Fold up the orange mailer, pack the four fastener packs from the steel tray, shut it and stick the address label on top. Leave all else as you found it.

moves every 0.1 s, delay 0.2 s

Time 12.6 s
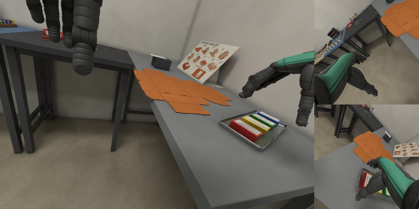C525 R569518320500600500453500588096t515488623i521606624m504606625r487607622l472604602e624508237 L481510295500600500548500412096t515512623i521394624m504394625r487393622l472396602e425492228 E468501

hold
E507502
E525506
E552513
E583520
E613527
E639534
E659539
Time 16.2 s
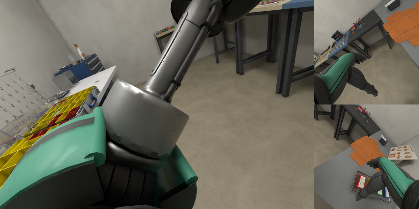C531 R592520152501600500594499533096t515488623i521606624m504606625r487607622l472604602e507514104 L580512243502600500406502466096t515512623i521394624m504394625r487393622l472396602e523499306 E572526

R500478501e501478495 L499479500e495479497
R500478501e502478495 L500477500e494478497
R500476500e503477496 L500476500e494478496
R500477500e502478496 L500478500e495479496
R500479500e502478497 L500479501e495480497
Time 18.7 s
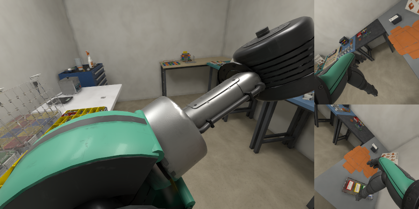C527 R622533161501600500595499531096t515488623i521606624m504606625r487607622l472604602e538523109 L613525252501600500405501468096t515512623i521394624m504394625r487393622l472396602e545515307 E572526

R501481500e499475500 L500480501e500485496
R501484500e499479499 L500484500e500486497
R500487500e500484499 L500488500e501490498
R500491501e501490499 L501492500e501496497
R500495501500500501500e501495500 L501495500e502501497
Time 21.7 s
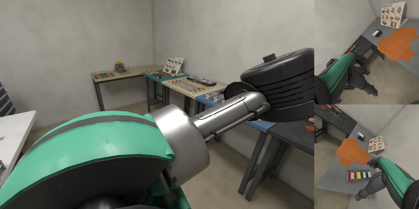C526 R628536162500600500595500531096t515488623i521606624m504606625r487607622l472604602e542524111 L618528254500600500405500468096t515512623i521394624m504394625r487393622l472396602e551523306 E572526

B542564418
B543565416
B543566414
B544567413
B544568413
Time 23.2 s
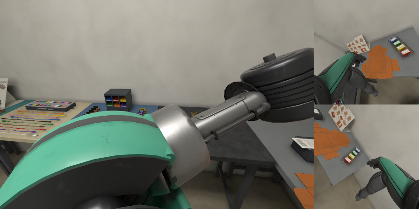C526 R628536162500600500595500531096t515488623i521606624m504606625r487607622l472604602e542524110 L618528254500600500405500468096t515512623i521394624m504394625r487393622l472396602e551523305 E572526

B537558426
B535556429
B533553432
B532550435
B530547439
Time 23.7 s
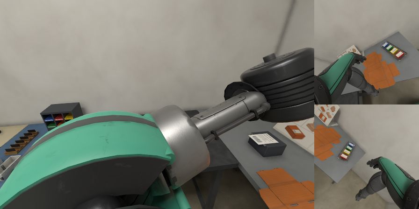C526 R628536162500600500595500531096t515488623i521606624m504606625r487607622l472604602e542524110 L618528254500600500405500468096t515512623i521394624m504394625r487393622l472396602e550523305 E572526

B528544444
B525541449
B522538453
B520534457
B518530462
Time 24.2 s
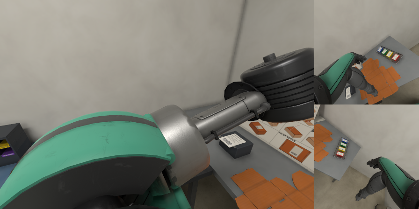C526 R627536162500600500595500531096t515488623i521606624m504606625r487607622l472604602e542524110 L618528254500600500405500468096t515512623i521394624m504394625r487393622l472396602e550523305 E572526

B516526467
B513522472
B510518478
B507514483
B505509489
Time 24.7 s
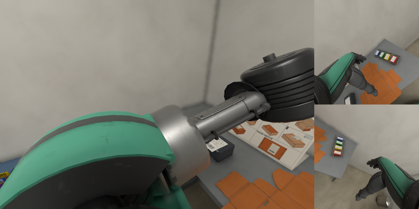C526 R627536162500600500595500531096t515488623i521606624m504606625r487607622l472604602e542524110 L618528254500600500405500468096t515512623i521394624m504394625r487393622l472396602e550523305 E572526

B503505494
hold
hold
hold
hold
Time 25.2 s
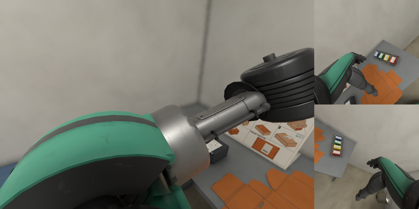C526 R628536162500600500595500531096t515488623i521606624m504606625r487607622l472604602e542524110 L618528254500600500405500468096t515512623i521394624m504394625r487393622l472396602e550523305 E572526

hold
hold
E491504
E468514
E434529
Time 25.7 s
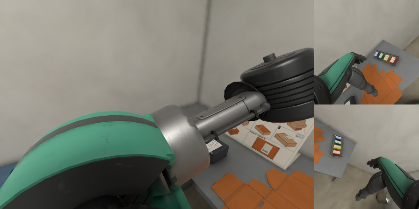C526 R627536162500600500595500531096t515488623i521606624m504606625r487607622l472604602e542524111 L618528254500600500405500468096t515512623i521394624m504394625r487393622l472396602e550523306 E572526

E399545
E371557
E357564
E357564
E372558
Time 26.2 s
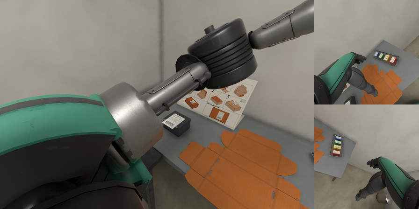C535 R642533208500600500580500561096t515488623i521606624m504606625r487607622l472604602e578521131 L604525291500600500421500439096t515512623i521394624m504394625r487393622l472396602e523520318 E553534

E400545
E438528
hold
hold
hold
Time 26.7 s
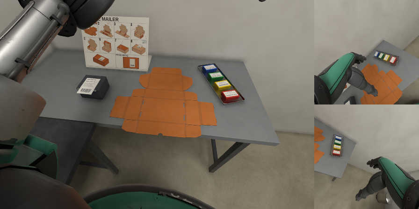C551 R631528292500600500533500594096t515488623i521606624m504606625r487607622l472604602e620516192 L553520340500600500468500405096t515512623i521394624m504394625r487393622l472396602e470515318 E519549

hold
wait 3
Lr500502500
Li501500500m501500500r500520501l501508504
Li502500500r501552487l503537506
Li502500500m502500500r502562457l507561486
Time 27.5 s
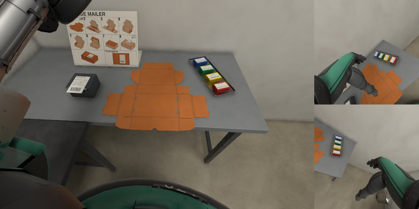C553 R627527301500600500526500596096t515488623i521606624m504606625r487607622l472604602e622515201 L545519344500600500474500403096t515512623i521394624m504394625r488395622l472396602e465514316 E515551

Lr502542447l506554460
Lr502515460l505527455
Lr501502487l501504473
Lr500500498l500500491
Lr500500498
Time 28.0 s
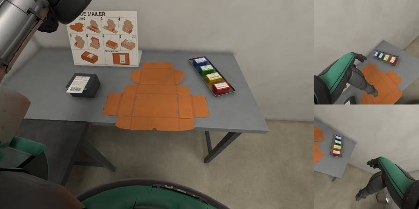C553 R627527301500600500526500596096t515488623i521606624m504606625r487607622l472604602e622515201 L545519344500600500474500403096t515512623i523394624m506394625r490460571l479462572e465514316 E515551

L500501500r500499497l500500498
L500503501499501499500r500500498
L499507503498503499500r500500498l500500498e498509503
L498511506497504498500r500500499l500500498e496516505
L497515508496505497500e497525507
L496518511495506496500e494528508
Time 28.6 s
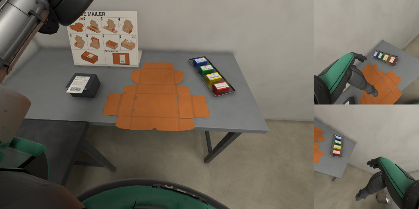C553 R627527301500600500526500596096t515488623i521606624m504606625r487607622l472604602e622515201 L545520344501600499472499404096t515512623i523394624m506394625r490460567l479461561e464515316 E515551

L495522512495507495500e493531507
L492528515494507494500e491540506
L488529517494507493500e489544504
L484534520495506493500e486546502
L480538523496505493500e484548499
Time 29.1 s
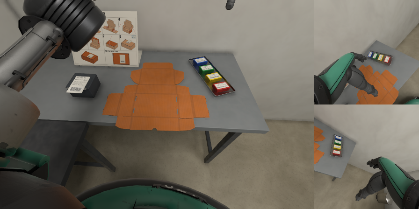C553 R627527301500600500526500596096t515488623i521606624m504606625r487607622l472604602e622515201 L544529349506599492463494407096t515512623i523394624m506394625r490460566l478461560e461530320 E515551

L475543525496503493500e483552495
L469546526496502493500e481554490
L462550525497500494500e479555485
L456554525498498495500e477554480
L450558523499496497500e476551475
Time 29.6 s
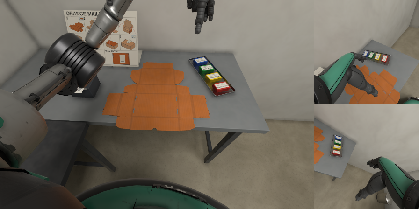C553 R627527301500600500526500596096t515488623i521606624m504606625r487607622l472604602e622515201 L533550361519596481454492412096t515512623i523394624m506394625r490460566l478461560e453555318 E515551

L445560520500495499500e474548471
L440561516501494501500e473544467
L435561511501494503500e473540465
L432558506502494505500e474534463
L432556501502493508500e475529463
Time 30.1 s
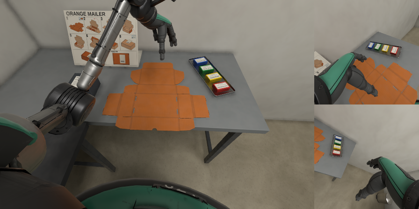C553 R627527301500600500526500596096t515488623i521606624m504606625r487607622l472604602e622515201 L508579372525595481459493409096t515512623i523394624m506394625r490460566l478461560e441580306 E515551

L432551497502493509500e475523464
L435546493501494510500e477519465
L438539490501496511500e479514467
L444533489501497511500e482510470
L450527488501497510500e483507474
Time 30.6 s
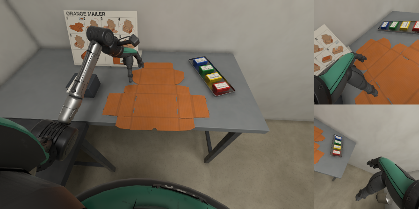C553 R627527301500600500526500596096t515488623i521606624m504606625r487607622l472604602e622515201 L473606373515598486471491405096t515512623i523394624m506394625r490460566l478461560e428594287 E515551

L458521489500497509500e486506478
L466515490500498507500e489504483
L475510493500499506500e492502487
L485506495
L493503498
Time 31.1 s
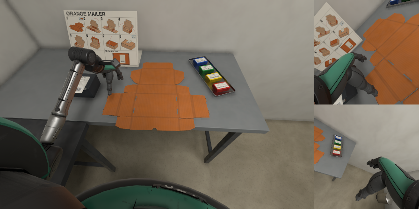C553 R627527301500600500526500596096t515488623i521606624m504606625r487607622l472604602e622515201 L449619368501599488478488403096t515512623i523394624m506394625r490460566l478461560e420598274 E515551

hold
hold
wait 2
Rr500497501
Ri501500500m501500500r500476499l501488505
Ri502500500m502500500r501442481l505457504
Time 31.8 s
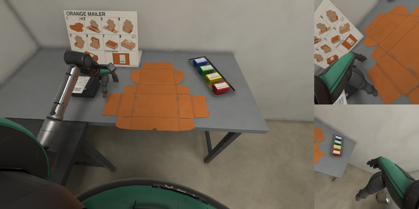C553 R627527301500600500526500596096t515488623i521606624m504606625r487607622l472604602e622515201 L445621366498599488478488403096t515512623i523394624m506394625r490460566l478461560e418598272 E515551

Rr502440455l507437481
Ri502500500r502462451l505450456
Rr501489467l503477458
Rr501499488
Rl500501491
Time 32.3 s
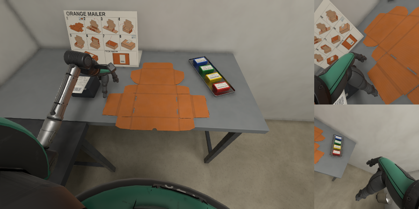C553 R627527301500600500526500596096t515488623i523605624m506606625r489541582l478541586e622515201 L445621366498599488478488403096t515512623i523394624m506394625r490460566l478461560e418598272 E515551

Rr501500498l500501496
R501501500r500500498l500501497
R503503501500499500500r500500496
R505506502501498500500
R507510502501497501500r500500498
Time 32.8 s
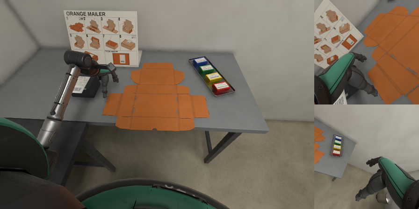C553 R627527301500600500526500596096t515488623i524605624m506606625r490540569l478539561e622515201 L445621366498599488478488403096t515512623i523394624m506394625r490460566l478461560e418598272 E515551

R509514503502496501500e507526506
R511518505502494501500e508532509
R511523508502493500500
R509526510502492500500e507537515
R507531513502492501500e503540516
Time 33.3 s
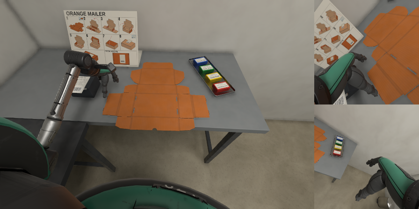C553 R630532302499600502522498598096t515488623i524605624m506606625r490540566l478539560e625525203 L445621366498599488478488403096t515512623i523394624m506394625r490460566l478461560e418598272 E515551

R504534516502491501500e501543519
R501535519502490500500e498546524
R494541523502488500500e494551529
R489541528502488500500e489550532
R483544532502488501500e484548535
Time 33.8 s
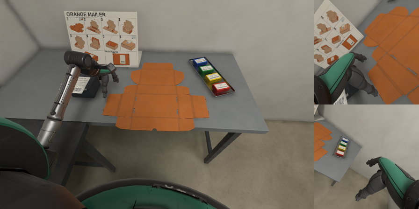C553 R634547308497600505508495600096t515488623i524605624m506606625r490540566l478539560e626547212 L445621367498599488478488403096t515512623i523394624m506394625r490460566l478461560e418599272 E515551

R477550537501490502500e479546537
R470557541498494503500e474544539
R462564546495499504500e469540541
R452570548492503504500e464537541
R443569548492504503500e461532540
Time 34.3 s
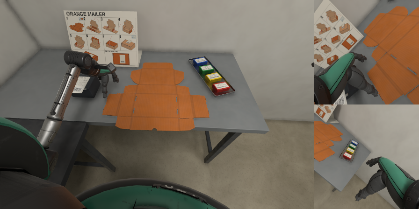C553 R625573326492600506488493599096t515488623i524605624m506606625r490540566l478539560e618570230 L445621366498599488478488403096t515512623i523394624m506394625r490460566l478461560e418598272 E515551

R434564545492503501500e458527538
R428555540493502499500e457521535
R426545535495500497500e457516532
R427535529496499495500e459512528
R431527524498498494500e461509524 L500500499
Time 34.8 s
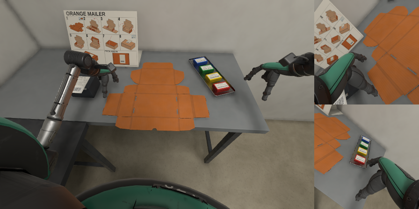C553 R596606348488599491492508599096t515488623i524605624m506606625r490540566l478539560e598585250 L445621366498599488478488403096t515512623i523394624m506394625r490460566l478461560e418598272 E515551

R436519520500498494500e464506520
R443513516501497495500e468503516
R452508512501498496500e473502513
R462504509501498496500
R472503506501498497500
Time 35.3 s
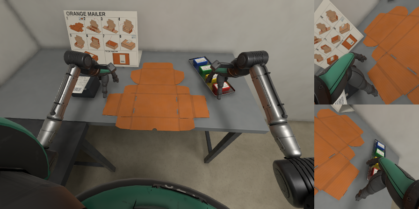C553 R563620360497599487489513599096t515488623i524605624m506606625r490540566l478539560e579589263 L445621366498599488478488403096t515512623i523394624m506394625r490460566l478461560e418598272 E515551

R483501503
R493501501
hold
hold
hold
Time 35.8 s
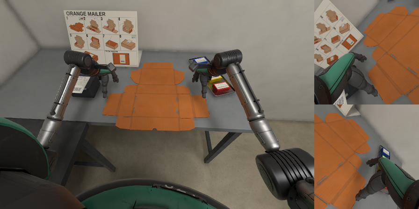C553 R551621364501599488487513598096t515488623i524605624m506606625r490540566l478539560e572588266 L445621366498599488478488403096t515512623i523394624m506394625r490460566l478461560e418598272 E515551

R501515499e507501496 L500515500
R502530497e513500494 L501529500
R503538496e517499494 L502535499500500501500
R503532497e515497496 L501528499
R502523498e509498498 L500521499
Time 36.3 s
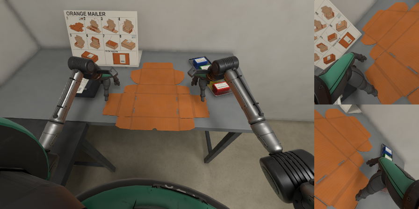C553 R551629363501599487487513598096t515488623i524605624m506606625r490540566l478539560e575589265 L445629366498599488478488403096t515512623i523394624m506394625r490460566l478461560e419599271 E515551

R501514500 L500513500
R500509500 L500509500
R499508500 L500508500
R500505499
R500502500
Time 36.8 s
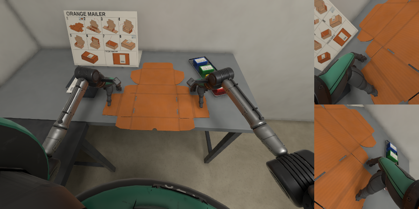C553 R552638363501599488487512598096t515488623i524605624m506606625r490540566l478539560e578588264 L445637366497599488478488403096t515512623i523394624m506394625r490460566l478461560e420601268 E515551

L500501499
Rm501500500
hold
R498502498 L502501498
R495502494 L505502495
